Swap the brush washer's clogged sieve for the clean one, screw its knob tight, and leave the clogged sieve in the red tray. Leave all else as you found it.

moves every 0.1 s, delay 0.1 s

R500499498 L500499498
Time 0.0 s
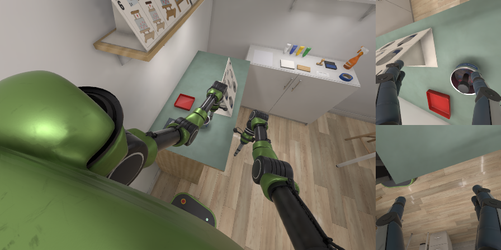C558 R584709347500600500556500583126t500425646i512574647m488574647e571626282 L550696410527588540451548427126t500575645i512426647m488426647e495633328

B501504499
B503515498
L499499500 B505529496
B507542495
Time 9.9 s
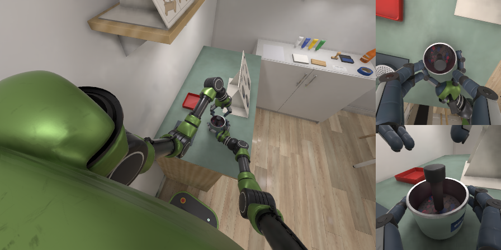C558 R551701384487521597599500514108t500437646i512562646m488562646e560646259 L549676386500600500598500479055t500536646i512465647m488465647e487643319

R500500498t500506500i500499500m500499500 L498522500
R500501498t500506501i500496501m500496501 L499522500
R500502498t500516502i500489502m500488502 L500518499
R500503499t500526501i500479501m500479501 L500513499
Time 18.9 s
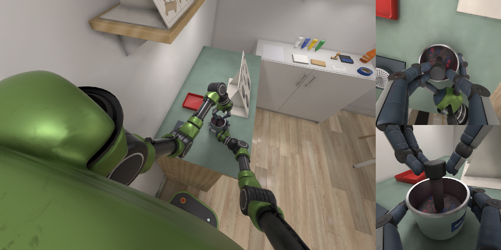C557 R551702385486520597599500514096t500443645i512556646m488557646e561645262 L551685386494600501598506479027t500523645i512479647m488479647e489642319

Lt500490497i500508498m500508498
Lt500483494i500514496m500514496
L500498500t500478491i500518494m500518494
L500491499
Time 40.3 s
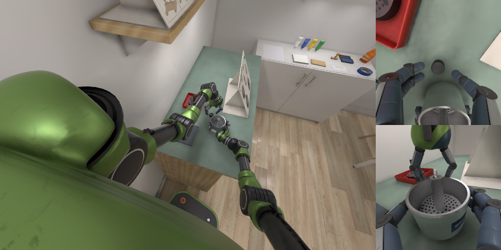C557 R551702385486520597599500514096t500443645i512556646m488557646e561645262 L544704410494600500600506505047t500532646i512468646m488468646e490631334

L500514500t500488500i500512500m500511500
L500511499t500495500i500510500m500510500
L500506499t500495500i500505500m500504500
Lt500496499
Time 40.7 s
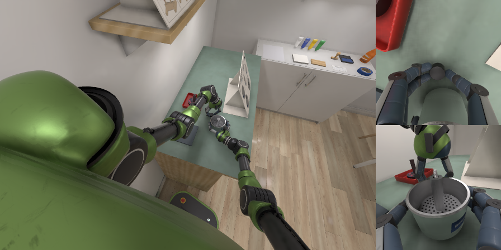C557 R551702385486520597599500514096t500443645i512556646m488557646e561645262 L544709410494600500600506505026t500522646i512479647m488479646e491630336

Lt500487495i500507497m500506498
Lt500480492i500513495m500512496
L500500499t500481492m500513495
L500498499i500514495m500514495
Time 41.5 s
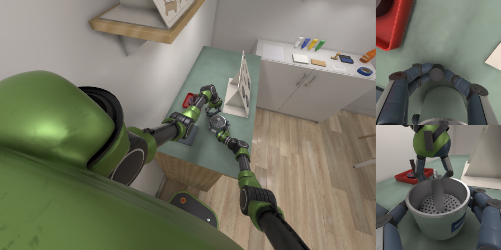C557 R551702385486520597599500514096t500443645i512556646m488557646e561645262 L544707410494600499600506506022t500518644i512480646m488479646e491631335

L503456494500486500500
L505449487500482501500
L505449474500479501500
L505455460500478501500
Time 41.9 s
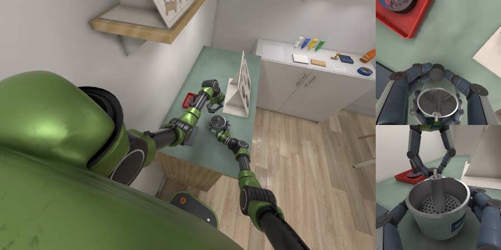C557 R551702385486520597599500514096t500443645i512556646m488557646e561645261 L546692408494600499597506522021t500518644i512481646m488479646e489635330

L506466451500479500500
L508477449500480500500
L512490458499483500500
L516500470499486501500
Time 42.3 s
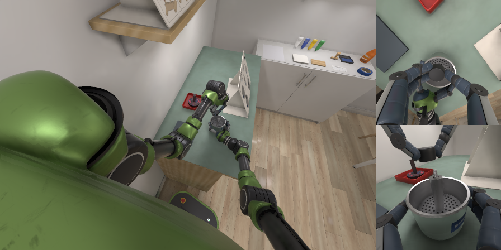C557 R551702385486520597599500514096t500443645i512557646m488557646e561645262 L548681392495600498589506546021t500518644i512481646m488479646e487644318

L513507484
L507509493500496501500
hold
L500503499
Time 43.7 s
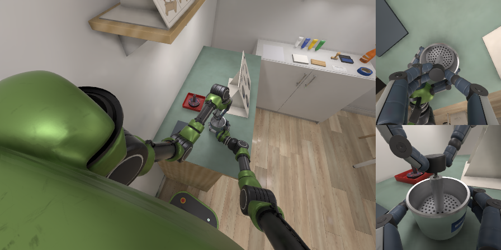C557 R551702385486520597599500514096t500443645i512556646m488557646e561645262 L552684387495600492584509554021t500518644i512481646m488479646e489645315

L500505500
L500505500500503499500t500484494i500514495m500516494
L501504499500521500500
L501502498500542500500
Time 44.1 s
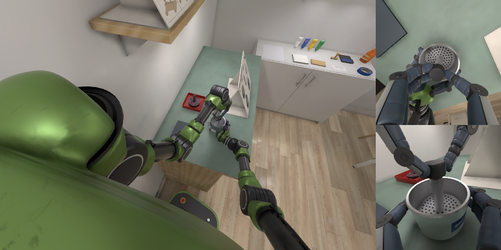C557 R551702385486520597599500514096t500443645i512556646m488557646e561645262 L552686387495600491585509552021t500518644i512481646m488479646e488645315

L501501497500557500500
L501501497500563499500
L501501497499565499500
L501501497499562500500
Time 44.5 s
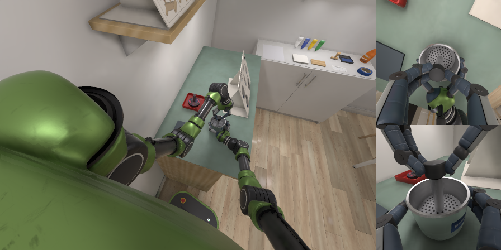C557 R551702385486520597599500514096t500443645i512556646m488557646e561645262 L552686387490599497599509490021t500518644i512481646m488479646e490642319

L501501498499544500500
hold
hold
hold
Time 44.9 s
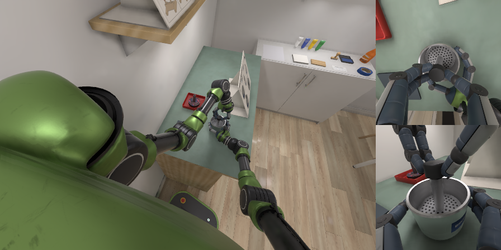C557 R551702385486520597599500514096t500443645i512557646m488557646e561645262 L552686386490599501583509446021t500518644i512481646m488479646e494637325

L500501499500500500500
hold
hold
L500500500
hold
hold
hold
L500500499500500500500
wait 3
Lt500488496i500511496m500512496
L500501499500501500500t500497499i500503499m500504499
Lt500501500i500499500m500499500
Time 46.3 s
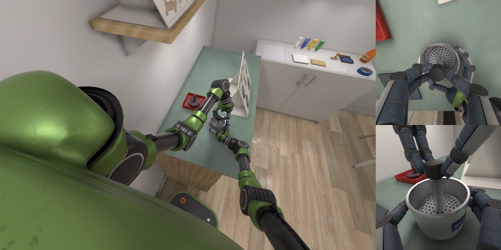C557 R551702385486520597599500514096t500443645i512557646m488557646e561645262 L552686386490600500583508445021t500518644i512481646m488479646e494637325

L500500499500500500500t500502500i500498500m500498500
L500500499500493498500t500503500i500497500m500497500
L499500500501486497500t500505500i500496500m500496500
L497499500501481495500t500515500i500486500m500486500
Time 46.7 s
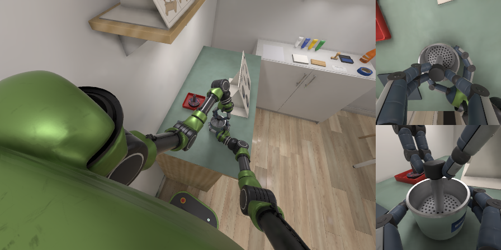C557 R551702385486520597599500514097t500443645i512557646m488557646e561645262 L552686386491600500584508446027t500521645i512478646m488476646e493637325

L496498500501479495500t500514501m500488500
L496498500501479494500i500490500m500492500
L496499500501480495500i500496500
L492499499501486496500t500502500
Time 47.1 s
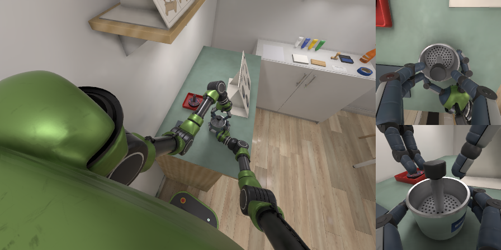C557 R551702385486520597599500514096t500443645i512557646m488557646e561645262 L551685386497600500594503467052t500535645i512466646m488465646e489641321

L487499497
L480499491
L476499487
L472500491
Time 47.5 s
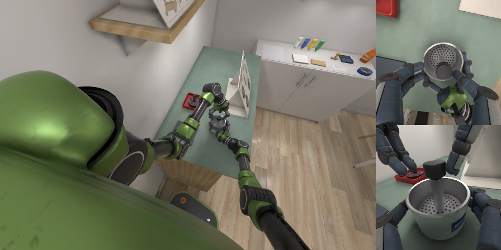C557 R551702385486520597599500514096t500443645i512556646m488557646e561645262 L547685386500600500598500479055t500537645i512465646m488465646e485645317

L470500500
L475500515t500496500
L485500527t500495500
L501500532t500496500
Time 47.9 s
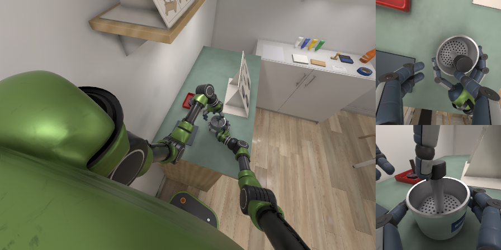C557 R551702386486520597599500514096t500443645i512557646m488557646e561645263 L538685385500600500598500479057t500538645i512465646m488465646e480648314

L516500527
L527500514t500502500
L531500499t500504500
L526500483t500507501
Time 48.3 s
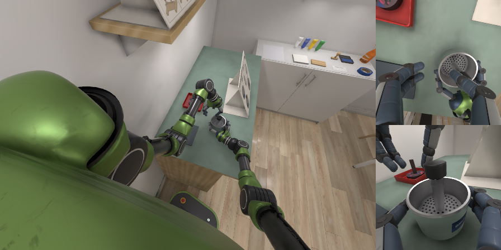C558 R551702385486520597599500514096t500444645i512557646m488558646e562645262 L541685393500600500598500479048t500530645i512465646m488465646e484643321

L518500472t500509501
Rt500525500i500479501m500479501 L503501467t500509501
L488502469t500505500
L475501482
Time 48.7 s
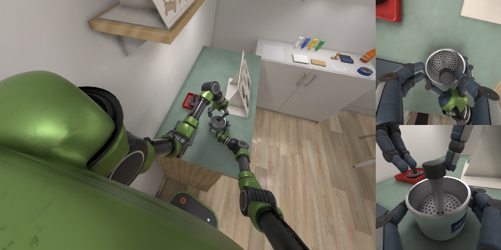C557 R551702385487520597599501514096t500444645i512557646m488557646e561645261 L547685387500600501598500480058t500540646i512465646m488465646e485644318

R500504498 L470500496t500497500
L473500512t500495500
L482500525t500493500
R500505497 L497500531t500492500
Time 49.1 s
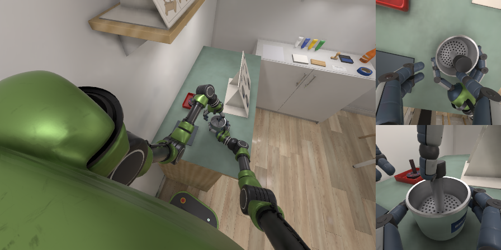C557 R551702386486520597599501514096t500444645i512557646m488558646e561645262 L538686384500600500598500479061t500543646i512465646m488465646e480648314

L513499530
Ri500478501m500477501 L525500517
L531499503
L527500487t500504500
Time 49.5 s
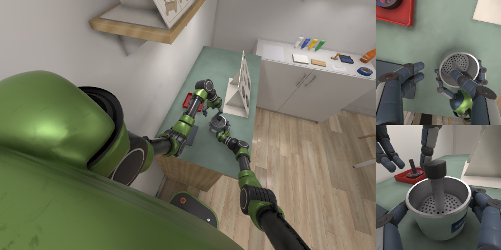C558 R551702385486520597599501514096t500444645i512557646m488558646e561645262 L540686393500600500598500479050t500532645i512465646m488465646e483643321

L520500475t500507501
L505500468t500508501
L491501467
L478500479
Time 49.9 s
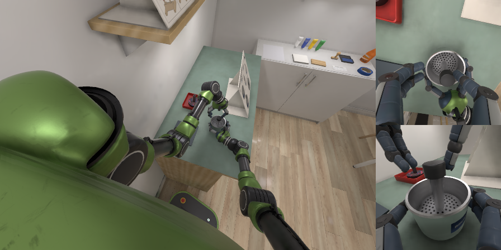C558 R551702385486520597599501514096t500444645i512557646m488557646e561645261 L547686388500600501598500480058t500540646i512465646m488465646e485644318

L471501493
L472500510t500495499
L478500523t500493499
L493500531t500492499
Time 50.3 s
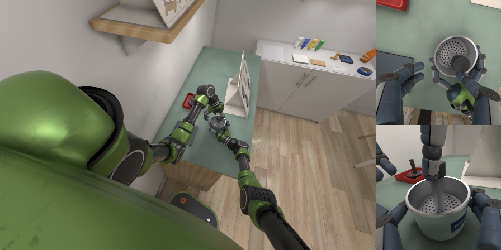C557 R551702386486520597599501514096t500443645i512557646m488557646e561645263 L539686384500600500598500479061t500542646i512465646m488465646e480648314

L509500532t500495500
L523500520
L530500506
L528499489t500503500
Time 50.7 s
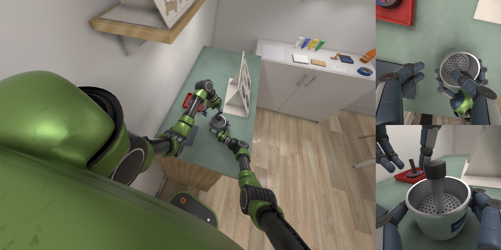C558 R551702385486520597599501514096t500444645i512557646m488557646e561645262 L540686393500600500598500479050t500532645i512465646m488465646e483643320

L523499478500500500500t500506501
L518500476t500507501
L514501479t500506501
L509500489
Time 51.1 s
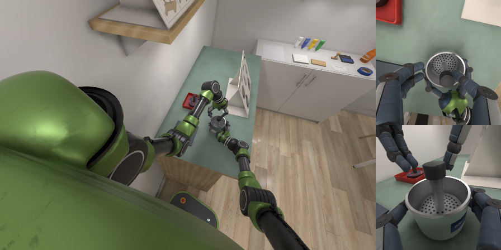C558 R551702385487520597599501514096t500443645i512557646m488557646e561645261 L548686389500600500598500480055t500537646i512465646m488465646e486643319

Lt500500499
L502500499t500499499
hold
Lt500499500
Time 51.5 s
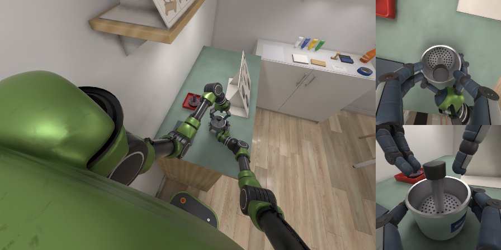C557 R551702385486520597599501514096t500443645i512557646m488557646e561645262 L550686387500600500598500479056t500538645i512465646m488465646e487644318

hold
L497499499
R500504498 L492499498
L485499494
L479500488
L475501487
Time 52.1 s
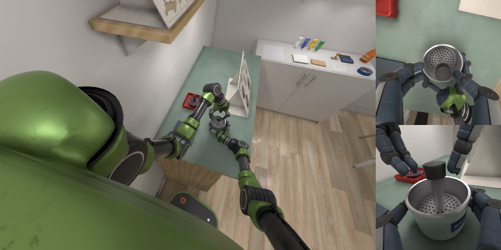C557 R551702385486520597599501514096t500443645i512557646m488557646e561645262 L548686386500600500598500479055t500537645i512465646m488465646e485645317

L470501494t500497500
L471500507t500494500
L477500522t500493500
L492500530t500493500
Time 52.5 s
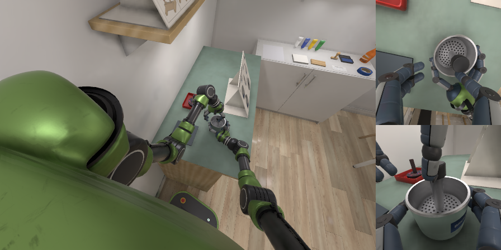C557 R551702386486520597599501514096t500443645i512556646m488557646e561644263 L539686384500600500598500479059t500540646i512465646m488465646e480648314

L509500531
L522500521
L529499507t500502500
L528499491t500504500
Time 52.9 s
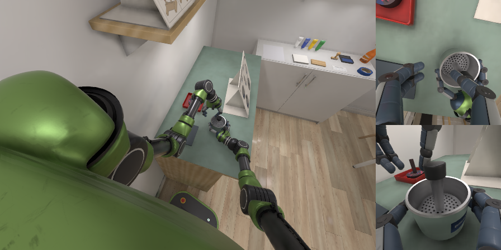C558 R551702385486520597599501514096t500443645i512556646m488557646e562645262 L540686393500600500598500479050t500532645i512465646m488465646e483643321

L522500478t500506500
L517500474t500507500
L515501478
L512500488t500501500
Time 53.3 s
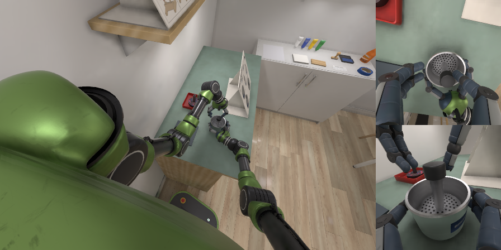C558 R551702385486520597599501514096t500443645i512556646m488557646e561645261 L547686389500600500598500480056t500538645i512465646m488465646e486643319

L509499496t500499500
hold
hold
hold
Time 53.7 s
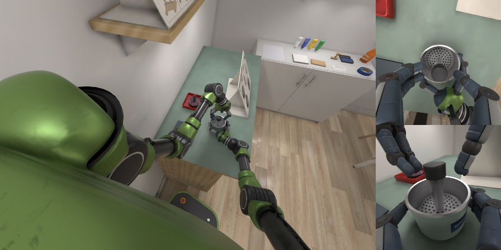C557 R551702385486520597599501514096t500443645i512556646m488557646e561645262 L551686386500600500598500479056t500538645i512465646m488465646e487644318

L500500499499478502500t500496500i500504500m500504500
R501504497 L501501499499456504500t500488500i500512500m500511500
L503501498499439505500m500511500
L504500498500438504500t500488500i500512500m500511500
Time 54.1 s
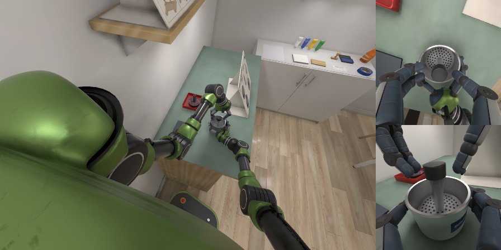C557 R551702385486520597599501514096t500443645i512556646m488557646e561645262 L551686386498600499600502500049t500534645i512468647m488468646e487645316

L503499499501455503500t500488500i500512500m500511500
L502500499t500498500i500501500m500501500
Lt500493497i500505498m500505498
Lt500485493i500511495m500510496
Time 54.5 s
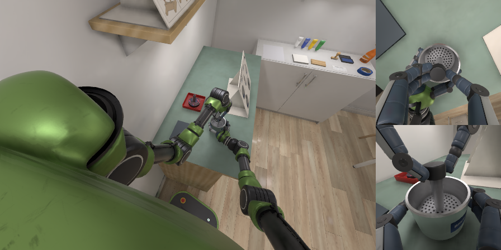C557 R551702385486520597599501514096t500443645i512556646m488557646e561645262 L552686386495600496584506554025t500522646i512480647m488479646e487647312

Lt500479491i500516494m500516495
L500498499500500500500t500483493i500513495m500512496
Lt500487496i500511497m500510498
L500498499500502500500m500510497
L500498499500513500500t500485494i500512496m500512496
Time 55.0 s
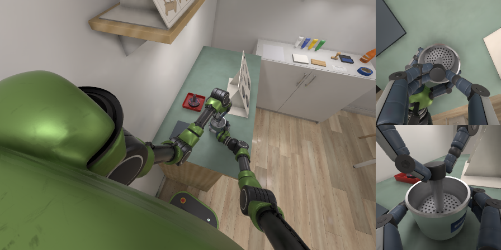C558 R551702385486520597599501514096t500443645i512556646m488557646e561645261 L552687386495600497583506555022t500520644i512481646m488480646e487647311

L500498499500526500500t500487495i500511496m500510497
L500498499500536500500
L500498498500540499500t500485495m500511497
L500498498500541499500t500483494i500513495m500513496
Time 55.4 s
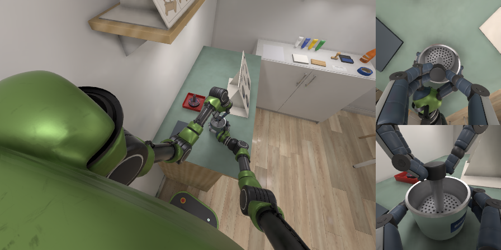C558 R551702385486520597599501514096t500443645i512556646m488557646e561645261 L552687386493600498596507528022t500520644i512481646m488480646e487646313

L500498498500541499500t500481492i500515494m500514495
L500498498500541500500t500482493i500514495
L500498498500539500500t500481492i500515494m500514495
L500498499500527500500t500487495i500510496m500510497
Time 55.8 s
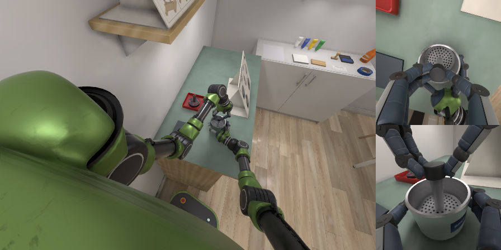C558 R551702385486520597599501514096t500443645i512556646m488557646e561645261 L552687386494600502598506480022t500520644i512482646m488481646e488643317

L500498499t500486495i500511496
L500498499499505500500t500483494i500513496m500512496
Lt500481492i500515494m500514495
Lt500480492i500516494m500515495
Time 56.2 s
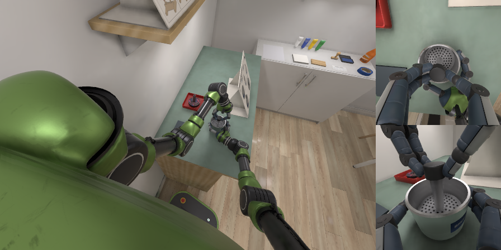C558 R551702385487520597599501514096t500443645i512556646m488557646e561645261 L552687386494600502593506463022t500520644i512481646m488481646e490641320

hold
Lm500515494
hold
hold
L500497499
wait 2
L499497499501513500500
L499498498501525500500
L499498498500535500500
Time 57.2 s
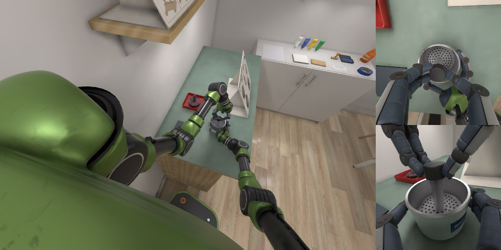C558 R551702385487520597599501514096t500443645i512556646m488557646e561645261 L552687386494600502591506460022t500520644i512481646m488481645e490641320

L499498499500538500500
L499498499500539500500
L499497498500536500500
L499497498500526500500
